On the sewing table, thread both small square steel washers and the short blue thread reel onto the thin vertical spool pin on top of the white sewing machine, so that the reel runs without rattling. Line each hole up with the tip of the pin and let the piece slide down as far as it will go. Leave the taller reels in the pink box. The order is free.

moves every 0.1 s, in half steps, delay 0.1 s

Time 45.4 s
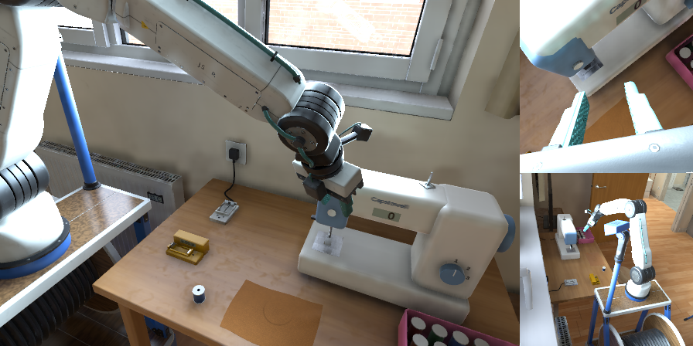C529 R543587371537587532566499425042

R408552493500480502500
R410552495500480500500
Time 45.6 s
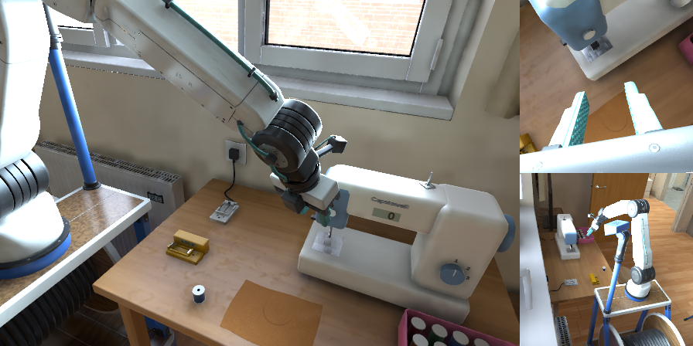C529 R530594369533587536573500432042

R410554495500478500500
R410556495498478502500
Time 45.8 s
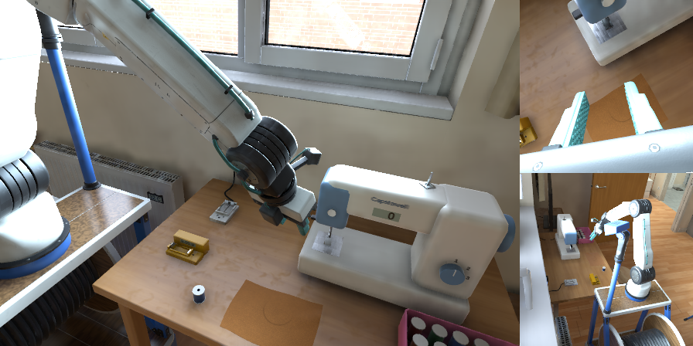C529 R520600369531587538579499438042

R412556496498480502500
R412558498500480500500
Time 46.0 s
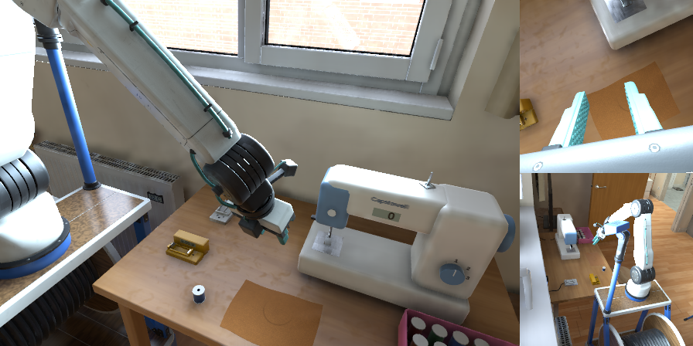C529 R510606368527587540583499445042

R412560500500480500500
R414562498500478502500
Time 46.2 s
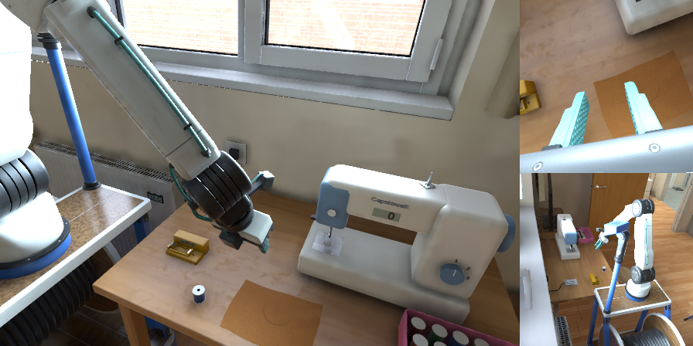C529 R500613368524587542587499452042

R416564500500478502500
R418566500500480502500
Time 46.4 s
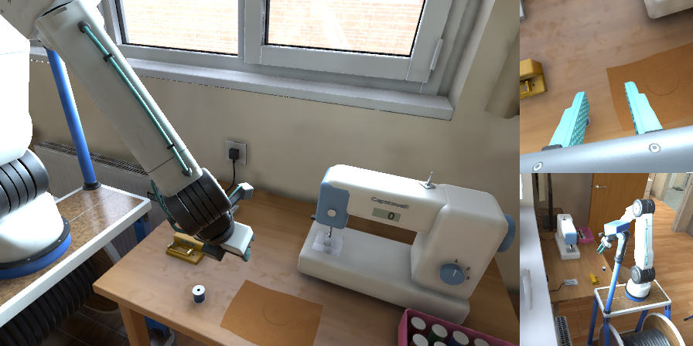C529 R493618368521587544590499457042

R426566500500480500500
R436564499500480500500
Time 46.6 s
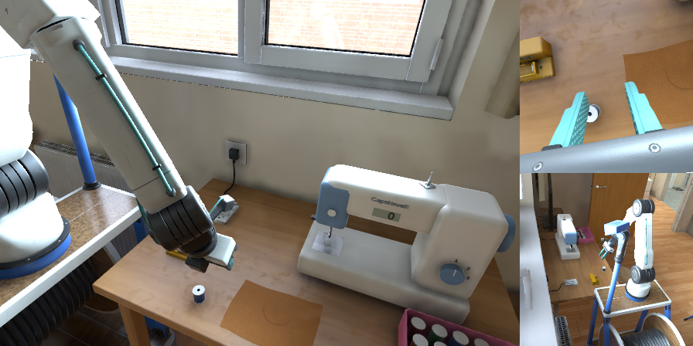C529 R481627368517587546594500466042

R450556501
R468548502498496502500
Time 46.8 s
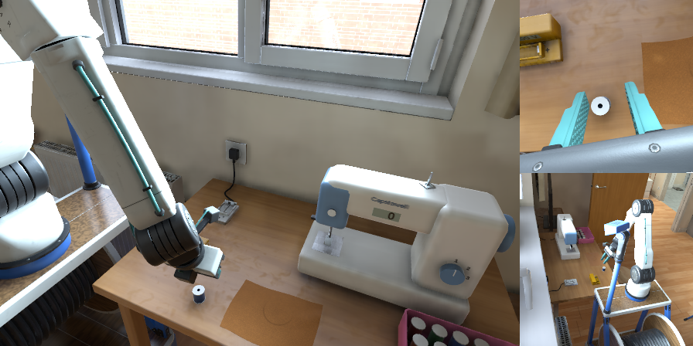C529 R476633368514587547596500472042

R484536499
R492524498500500500500
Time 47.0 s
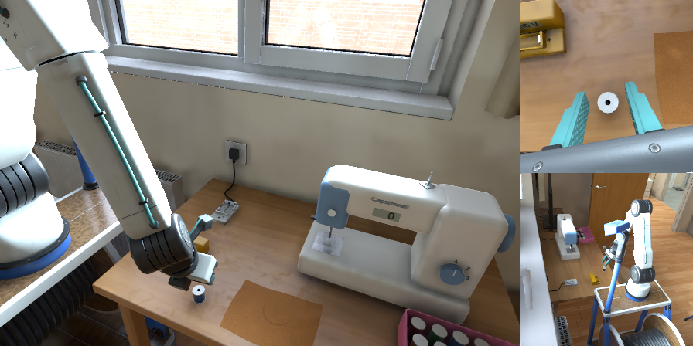C529 R472639369513587547596500474042

R496512500
hold
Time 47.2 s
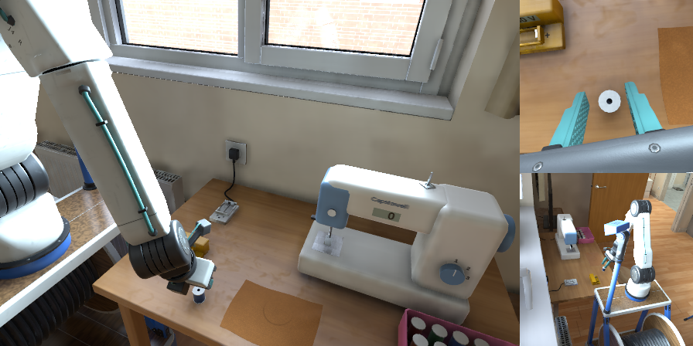C529 R472641368513587547596500473042

hold
hold
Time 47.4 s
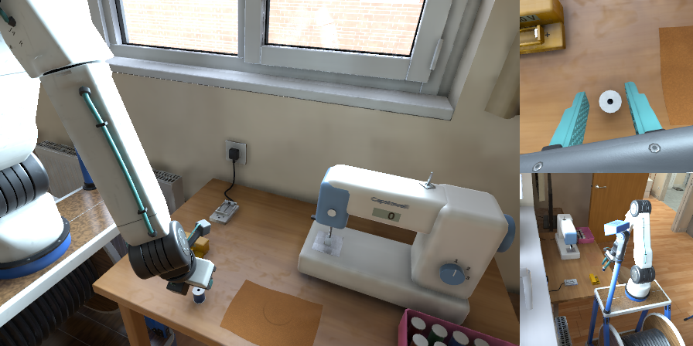C529 R471642369513587547596500473042

R502512500
R502524500
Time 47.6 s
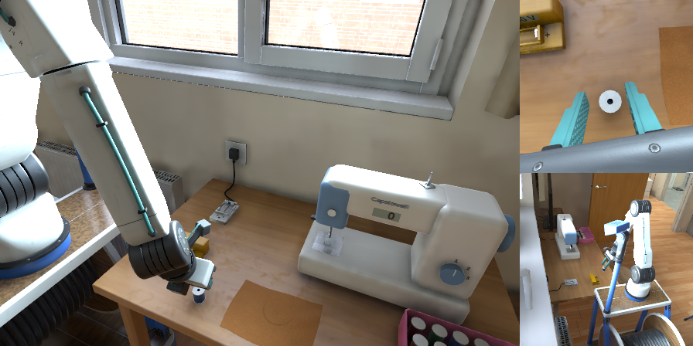C529 R471642369513587547596500473042

R500532500
R500534500
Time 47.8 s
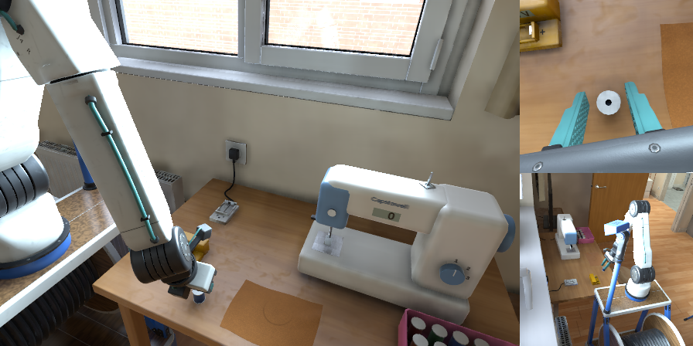C529 R472645369513587547596500473042

R500530500
R500522500
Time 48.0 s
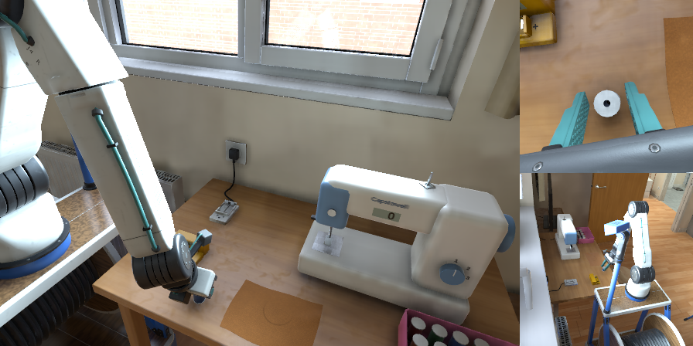C529 R472649369513587547596500473042

R500516500
R500512500
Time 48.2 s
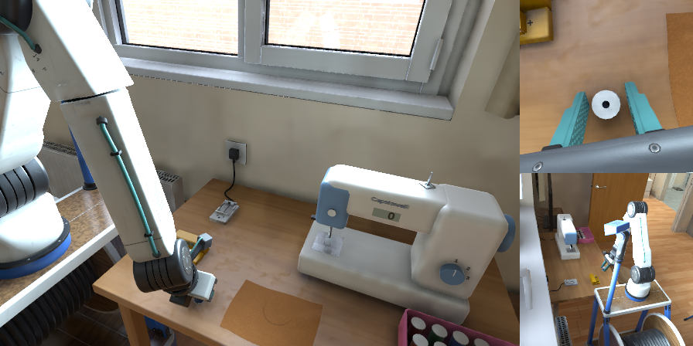C529 R472651369513587547596500473042

R500508500
R500506500
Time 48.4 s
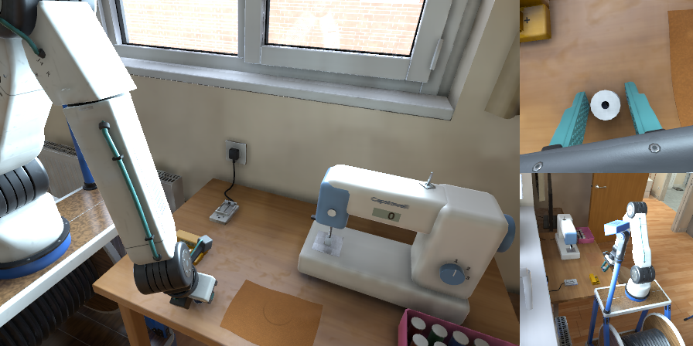C529 R472652369513587547596500473042

hold
R500502500500500500460
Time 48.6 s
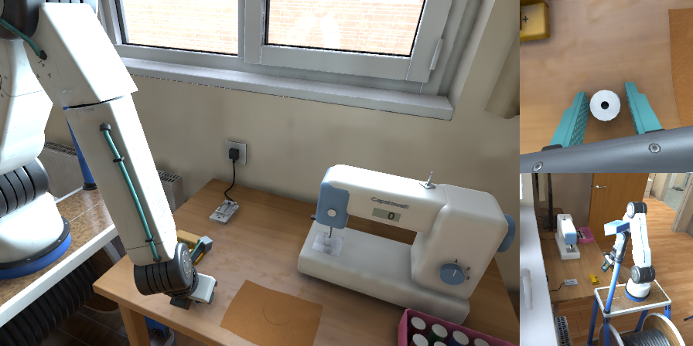C529 R472653369513587547596500473042

R500502500500500500460
R500502500500500500460
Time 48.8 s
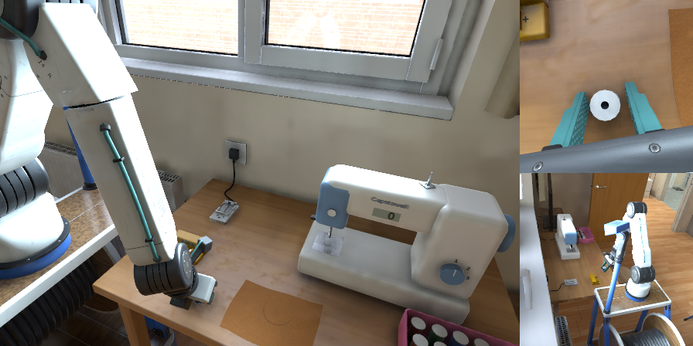C529 R472653369513587547596500473042

hold
R500502500500500500469
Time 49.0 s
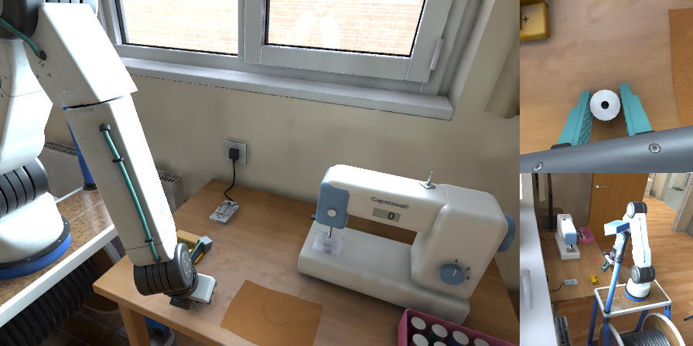C529 R472653369513587547596500473031

hold
hold
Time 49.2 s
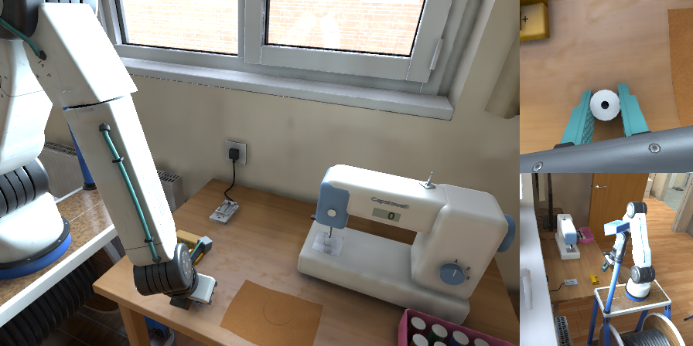C529 R472653368513587547596500473027

hold
hold
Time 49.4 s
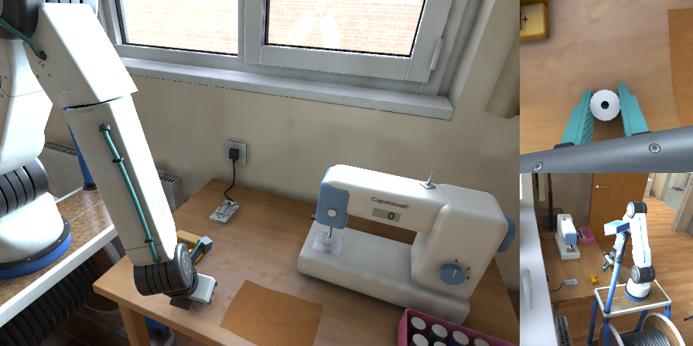C529 R472653368513587547596500473027

hold
R504484500498506500500
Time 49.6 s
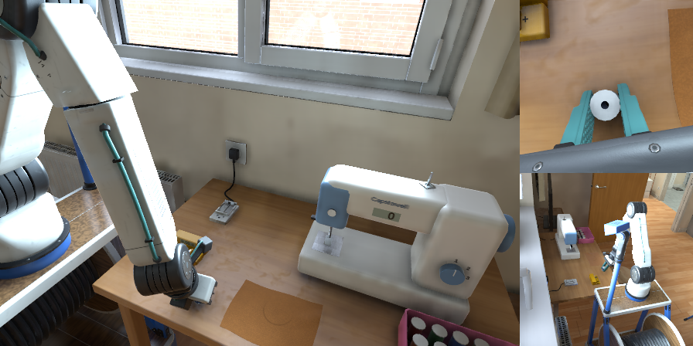C529 R472653368513587547596500473027

R512464499498512500500
R524446497500516500500
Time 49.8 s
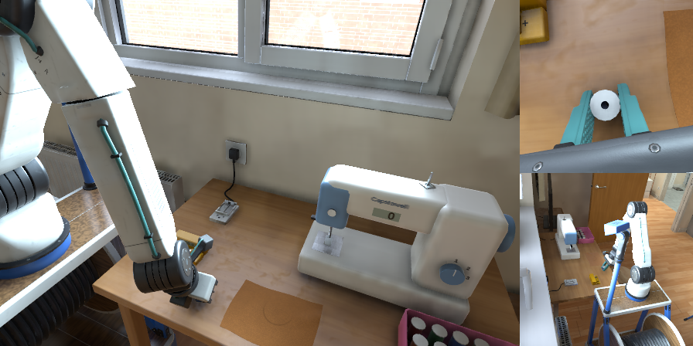C529 R473650368515588546595500470027

R538436494502518500500
R552426493500520500500
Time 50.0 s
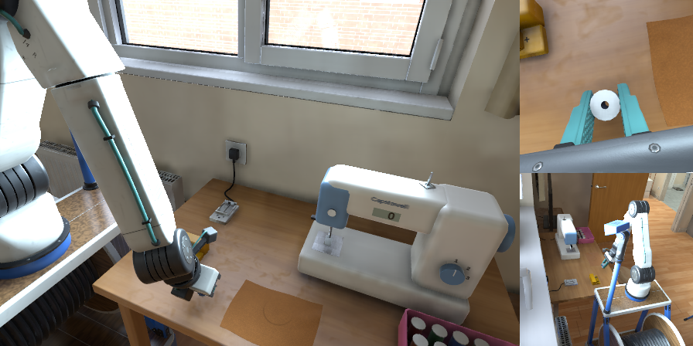C529 R476644368518588545593500464027

R564420493500520500500
R572420492500518500500
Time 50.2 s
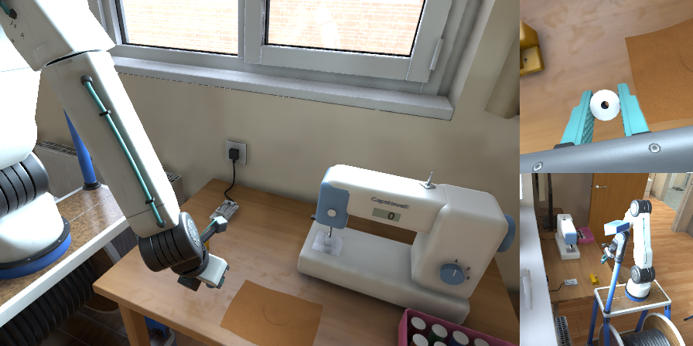C529 R480638367520588544591500458027

R578422492500518500500
R580426494500520500500
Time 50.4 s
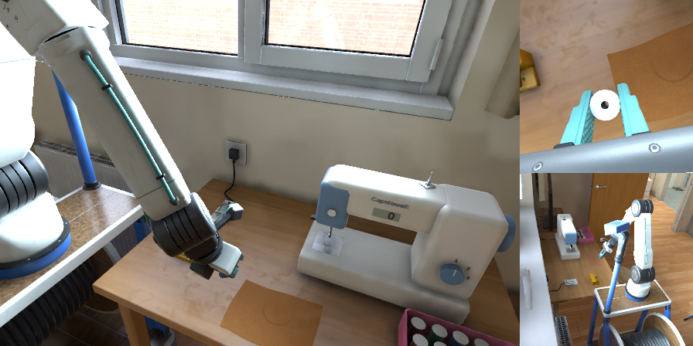C529 R490627366524588542587500450027

R580430494500520498500
R582432496502520498500
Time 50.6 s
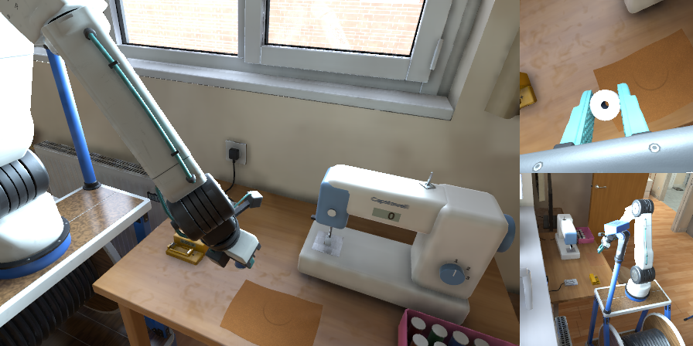C529 R499619365527588540583500444027

R586434498502520500500
R588436500500520500500
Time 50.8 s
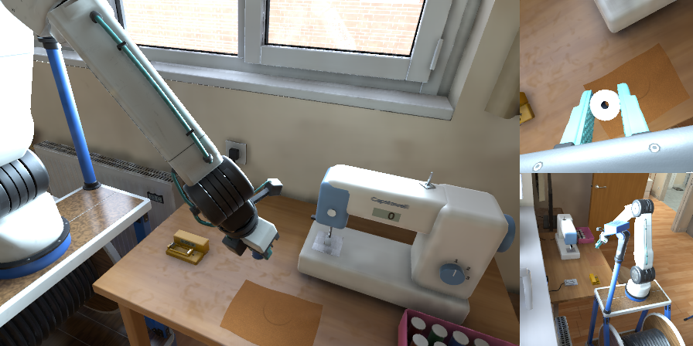C529 R508611365530587538578500438027

R588438500500520498500
R588440502500520498500
